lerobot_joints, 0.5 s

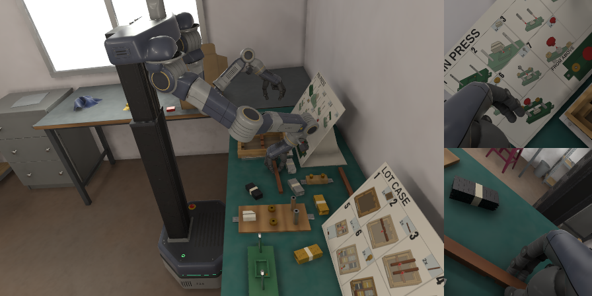R joints 18 59 -91 43 88 -102 -152, 433 -167 16, -4 0 -100, -100 1 4, 9, tips 15 33 125, 24 57 126, 6 58 125, -10 40 63, -21 39 57. L joints -41 18 53 116 5 -92 -29, 462 188 182, 4 -1 -100, -96 26 -4, 47, tips 15 -16 124, 24 -78 125, 7 -78 126, -10 -40 66, -22 -39 59. Torso joints 661. Base. Camera 338 -1096 782, -10 82 -56, 99 5 -12
{"right_j1.pos": 17.8, "right_j2.pos": 59.4, "right_j3.pos": -91.5, "right_j4.pos": 43.0, "right_j5.pos": 88.0, "right_j6.pos": -101.8, "right_j7.pos": -151.6, "right_grip.pos": 10, "right_thumb_x.pos": 14.5, "right_thumb_y.pos": 33.3, "right_thumb_z.pos": 124.7, "right_index_x.pos": 24.0, "right_index_y.pos": 57.0, "right_index_z.pos": 126.0, "right_middle_x.pos": 5.9, "right_middle_y.pos": 58.3, "right_middle_z.pos": 125.2, "right_ring_x.pos": -10.1, "right_ring_y.pos": 40.3, "right_ring_z.pos": 63.4, "right_little_x.pos": -21.3, "right_little_y.pos": 39.4, "right_little_z.pos": 57.1, "left_j1.pos": -40.7, "left_j2.pos": 18.3, "left_j3.pos": 53.0, "left_j4.pos": 116.1, "left_j5.pos": 4.7, "left_j6.pos": -92.3, "left_j7.pos": -29.1, "left_grip.pos": 49, "left_thumb_x.pos": 15.0, "left_thumb_y.pos": -15.7, "left_thumb_z.pos": 124.5, "left_index_x.pos": 23.8, "left_index_y.pos": -77.8, "left_index_z.pos": 125.3, "left_middle_x.pos": 6.7, "left_middle_y.pos": -78.2, "left_middle_z.pos": 125.8, "left_ring_x.pos": -9.9, "left_ring_y.pos": -40.0, "left_ring_z.pos": 65.8, "left_little_x.pos": -21.5, "left_little_y.pos": -39.4, "left_little_z.pos": 59.4, "t1.pos": 661.0, "forward.pos": 0.0, "left.pos": 0.0, "turn_left.pos": 0.0}

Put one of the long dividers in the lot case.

{"right_j1.pos": 19.0, "right_j2.pos": 60.2, "right_j3.pos": -91.0, "right_j4.pos": 45.7, "right_j5.pos": 88.2, "right_j6.pos": -103.3, "right_j7.pos": -150.0, "right_grip.pos": 0, "right_thumb_x.pos": 16.6, "right_thumb_y.pos": 47.0, "right_thumb_z.pos": 120.0, "right_index_x.pos": 22.6, "right_index_y.pos": 50.0, "right_index_z.pos": 123.6, "right_middle_x.pos": 5.6, "right_middle_y.pos": 54.3, "right_middle_z.pos": 123.4, "right_ring_x.pos": -9.9, "right_ring_y.pos": 41.4, "right_ring_z.pos": 57.6, "right_little_x.pos": -21.0, "right_little_y.pos": 40.1, "right_little_z.pos": 52.9, "left_j1.pos": -40.7, "left_j2.pos": 18.2, "left_j3.pos": 53.0, "left_j4.pos": 116.1, "left_j5.pos": 4.7, "left_j6.pos": -92.3, "left_j7.pos": -29.0, "left_grip.pos": 49, "left_thumb_x.pos": 15.0, "left_thumb_y.pos": -15.8, "left_thumb_z.pos": 124.5, "left_index_x.pos": 23.7, "left_index_y.pos": -77.3, "left_index_z.pos": 125.3, "left_middle_x.pos": 6.7, "left_middle_y.pos": -77.7, "left_middle_z.pos": 125.8, "left_ring_x.pos": -9.9, "left_ring_y.pos": -40.1, "left_ring_z.pos": 65.4, "left_little_x.pos": -21.4, "left_little_y.pos": -39.6, "left_little_z.pos": 59.1, "t1.pos": 661.0, "forward.pos": -0.1, "left.pos": 0.0, "turn_left.pos": 0.0}
